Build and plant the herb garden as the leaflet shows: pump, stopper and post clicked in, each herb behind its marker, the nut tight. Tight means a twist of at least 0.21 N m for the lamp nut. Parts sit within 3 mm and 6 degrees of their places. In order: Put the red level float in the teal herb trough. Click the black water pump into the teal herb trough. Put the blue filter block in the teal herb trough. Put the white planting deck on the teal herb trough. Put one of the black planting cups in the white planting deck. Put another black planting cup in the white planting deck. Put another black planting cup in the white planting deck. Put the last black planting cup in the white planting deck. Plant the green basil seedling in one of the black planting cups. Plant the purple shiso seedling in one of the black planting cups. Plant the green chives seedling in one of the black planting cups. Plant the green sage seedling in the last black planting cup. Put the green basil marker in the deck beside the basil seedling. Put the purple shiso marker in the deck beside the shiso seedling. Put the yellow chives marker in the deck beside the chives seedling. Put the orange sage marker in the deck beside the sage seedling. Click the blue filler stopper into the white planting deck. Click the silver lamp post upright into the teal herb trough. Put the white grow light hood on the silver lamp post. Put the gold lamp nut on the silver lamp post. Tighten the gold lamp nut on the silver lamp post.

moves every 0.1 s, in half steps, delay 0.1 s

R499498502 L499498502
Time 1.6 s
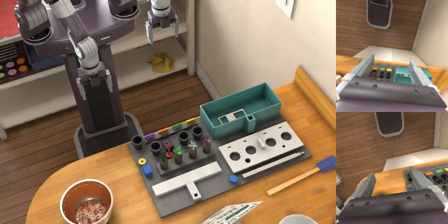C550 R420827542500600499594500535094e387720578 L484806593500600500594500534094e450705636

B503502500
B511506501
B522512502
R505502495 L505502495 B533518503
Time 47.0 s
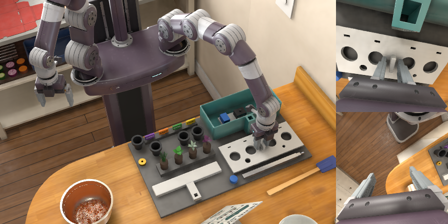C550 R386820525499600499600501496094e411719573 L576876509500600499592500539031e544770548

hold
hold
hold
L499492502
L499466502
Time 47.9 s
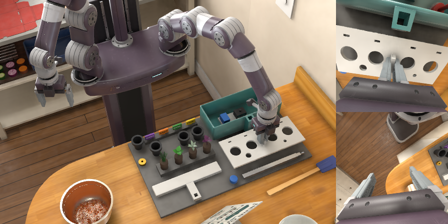C550 R386820525499600499600501496094e411719573 L577864509500600499592500539011e541762551

L486408533
L477442554
L469470570
L463482586
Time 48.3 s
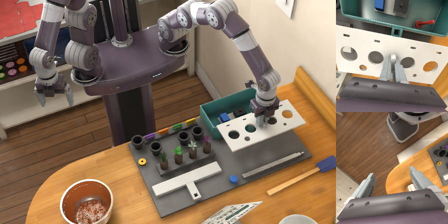C550 R386820525499600499600501496094e411719573 L574846516500600499592500539011e536747559

L462484591
L471494570
L482504542
L492504517
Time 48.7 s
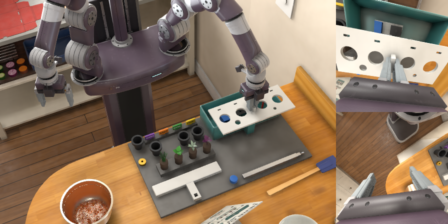C550 R386820525499600499600501496094e411719573 L567844533500600498592500539011e531738569

L497500505
hold
hold
hold
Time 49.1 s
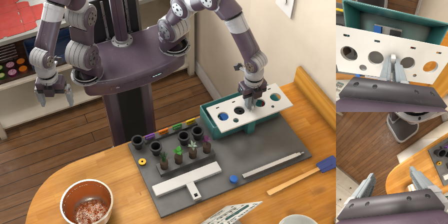C550 R386820525499600499600501496094e411719573 L566845535500600499592500539011e531737570

hold
L489496521
L480496542
L475496554
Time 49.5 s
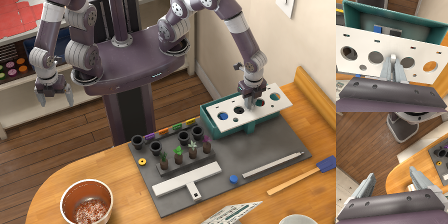C550 R386820525499600499600501496094e411719573 L565845536500600499592500539011e531737570

L475498556
L479500547
L487502530
L493508514
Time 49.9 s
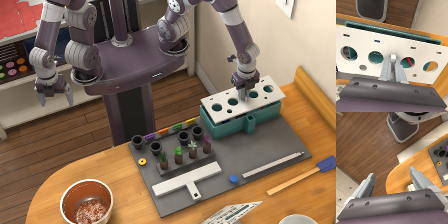C550 R386820525499600499600501496094e411719573 L561845547500600498592500539011e528733576

L497514505
L499508502
hold
hold
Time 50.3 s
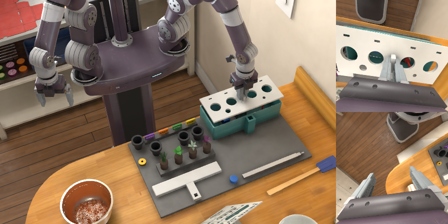C550 R386820525499600499600501496094e411719573 L560848549500600499592500539011e529734576

L498498501
L498502501
L501506502
L501508502
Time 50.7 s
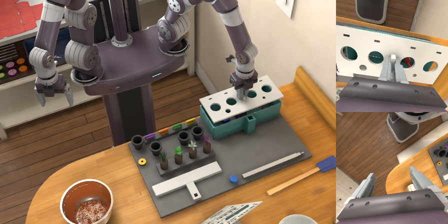C550 R386820525499600499600501496094e411719573 L560848549500600499592500539011e529734576

L498508501
L498508501
L498508501
L498508501
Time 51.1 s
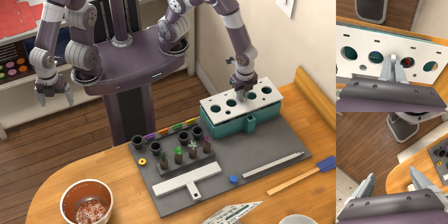C550 R386820525499600499600501496094e411719573 L560851549500600499592500539011e530735575

L498508501
L499508502
L499508502
L498508501
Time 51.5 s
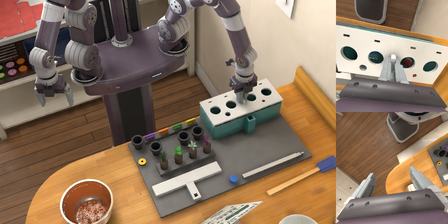C550 R386820525499600499600501496094e411719573 L560853549500600499592500539011e531737574

L500508500
L500506500
L498506501
L499508502
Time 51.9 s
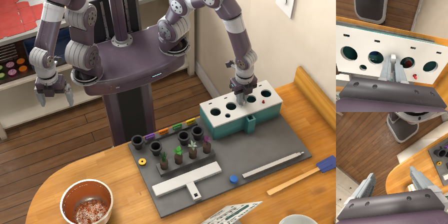C550 R386820525499600499600501496094e411719573 L560856549500600499592500539011e533738573

L499508502
L499508502
L498498501
hold
